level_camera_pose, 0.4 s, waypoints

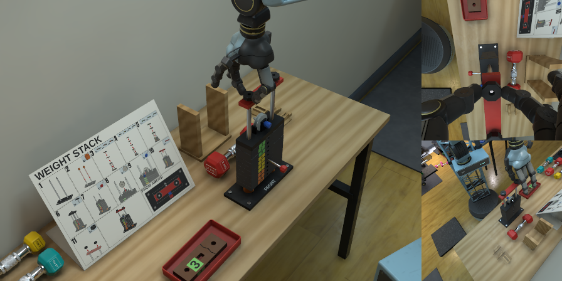R 65 809 1112, -3 100 3, -70 -4 72, 27, tips 0 -26 175, 30 94 176, 0 24 177, -30 95 176. Camera 1186, -3 66 75, 100 4 0
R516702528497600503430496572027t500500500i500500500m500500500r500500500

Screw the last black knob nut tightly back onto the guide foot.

R516702528499600503490497599012t500528488i500500499m500458479r500501500
